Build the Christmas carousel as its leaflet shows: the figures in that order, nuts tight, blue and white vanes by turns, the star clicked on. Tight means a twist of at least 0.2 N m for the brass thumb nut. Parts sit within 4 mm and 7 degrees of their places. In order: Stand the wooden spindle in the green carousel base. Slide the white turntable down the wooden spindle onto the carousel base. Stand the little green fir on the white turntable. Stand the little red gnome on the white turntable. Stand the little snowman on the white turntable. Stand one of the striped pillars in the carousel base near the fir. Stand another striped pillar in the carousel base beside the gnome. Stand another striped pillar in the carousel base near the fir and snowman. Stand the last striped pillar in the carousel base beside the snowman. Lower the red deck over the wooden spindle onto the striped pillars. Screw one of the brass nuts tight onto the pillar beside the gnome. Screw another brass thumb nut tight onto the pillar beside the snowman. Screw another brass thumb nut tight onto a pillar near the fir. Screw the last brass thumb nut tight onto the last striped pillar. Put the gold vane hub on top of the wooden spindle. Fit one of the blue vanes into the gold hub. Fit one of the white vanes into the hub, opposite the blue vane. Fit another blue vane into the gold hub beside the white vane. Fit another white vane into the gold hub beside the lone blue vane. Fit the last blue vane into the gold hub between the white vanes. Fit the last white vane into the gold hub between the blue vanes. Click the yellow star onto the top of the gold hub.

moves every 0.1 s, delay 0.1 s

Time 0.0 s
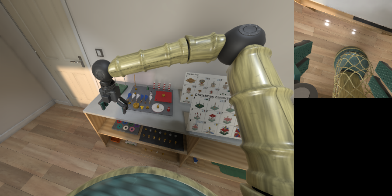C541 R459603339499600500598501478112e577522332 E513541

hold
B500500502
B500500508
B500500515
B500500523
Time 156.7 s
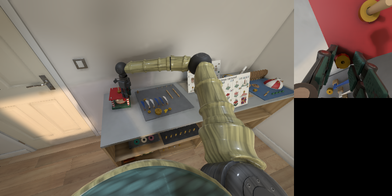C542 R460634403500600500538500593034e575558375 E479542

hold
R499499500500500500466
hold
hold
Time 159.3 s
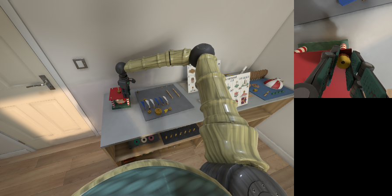C542 R460634403499600500472500404024e572546373 E479542

R501500499501552500500
R501500499501552499500e496491498
R500500499500552499500
R500500500500552500500
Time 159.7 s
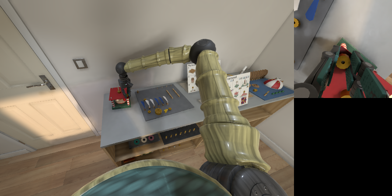C542 R460634403499600500412499452024e571541372 E479542

R500500500501552500500
R501500500501552499500
R501500500500552499500
R501500500500552499500
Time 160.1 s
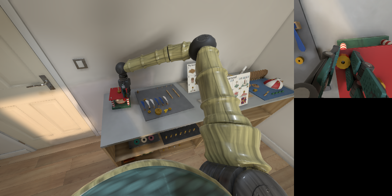C542 R460635403499600500408499538024e568535370 E479542

R501500500501552499500
R501500500501552499500e492487496
R500500500500550499500e486478492
R501500500500543500500e481471489
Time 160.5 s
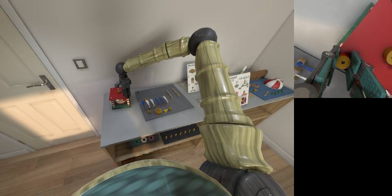C542 R460635404499600500454499589024e565530369 E479542

R501500500501532499510
R501500500501517499500
hold
R500499500500501500500
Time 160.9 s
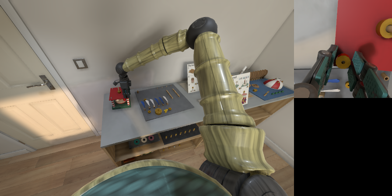C542 R460635403500600500500500600034e560522366 E479542

R499499499500497500500
R499500499500485500500
R500500500500471500500
R500500501500459499500
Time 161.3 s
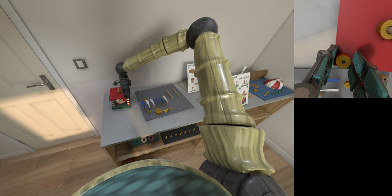C542 R460635403500600500492499600034e561522366 E479542

R500500500500452499500
R499500499499449500500
R499500499499448500500
R500500500500448500500
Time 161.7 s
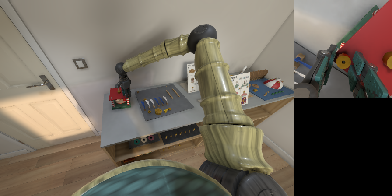C542 R460635404500600500423500564034e565530369 E479542

R500500500500448500500
R500500499499448500500
R500501499499448500500
R499500500500448500500e508516504
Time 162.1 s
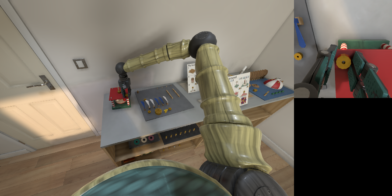C542 R460635403500600500400500500034e568535370 E479542

R499500500500448500500
R500500500499448500500
R500500500499448500500
R499500499500448500500
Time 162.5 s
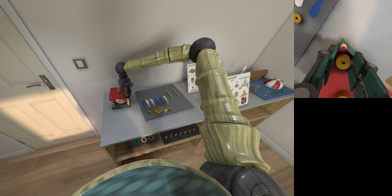C542 R460634403500600500430500429034e570541372 E479542

R500500499500448500500
R500500499499448500500
R500500500499448500500
R499500500500448500500
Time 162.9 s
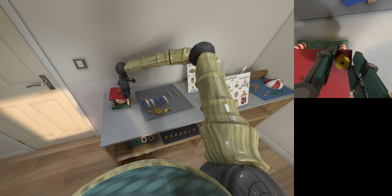C542 R460634403500600500502500400034e572545373 E479542

R500500500500449500500
R500499499500450500500e503513503
R500500500499451500500
R499501500499451500500
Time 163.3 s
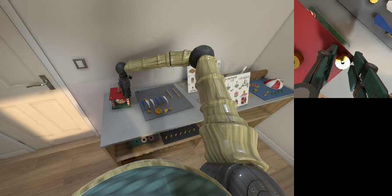C542 R460634403500600500572501430034e574550374 E479542

R499500500500450500500
R499499499500450500500
R500500499500451500500
R500500500500450500500
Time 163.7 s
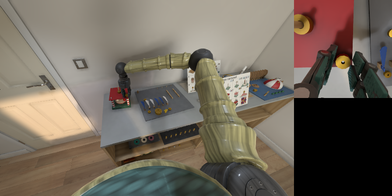C542 R460635403500600500600500498034e574553375 E479542

R500500500500450500500
R500499500500450500500
R500500499500453499500e502509501
R500500499500460499500
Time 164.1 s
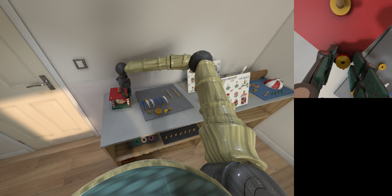C542 R460635403499600500573500568034e575555375 E479542

R499501500499471500500
R499499500499486500500
R500500499500496500500
hold
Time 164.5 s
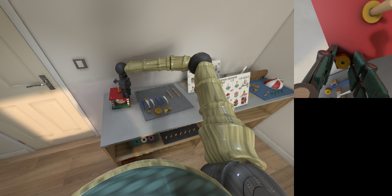C542 R460635403500600500538500593034e575557375 E479542

R500500500500501500466
hold
R499499500500500500500
hold
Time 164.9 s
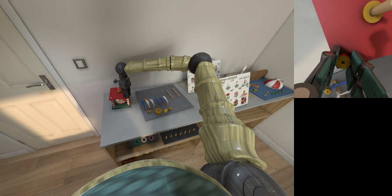C542 R460635403500600500538500593024e575557375 E479542

hold
hold
R499499499500515500500
R499499499501531500500
R499499500501541500500
